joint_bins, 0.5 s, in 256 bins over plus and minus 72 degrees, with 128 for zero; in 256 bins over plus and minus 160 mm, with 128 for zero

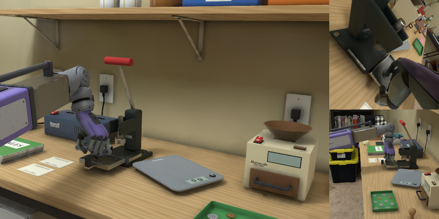R joints -15 97 139 -22 -106 89, 637 101 27, -18 23 -96, 13 -96 -25, 11, tips 17 26 104, 18 68 104, 6 36 87, -8 31 78, -18 32 70. Torso joints 432. Camera -91 -551 368, 86 48 -19, 50 -87 4

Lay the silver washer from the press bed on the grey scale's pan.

132 128 128 127 130 124 32 128 128 128 127 129 128 128 128 128 128 128 128 128 128 128 128
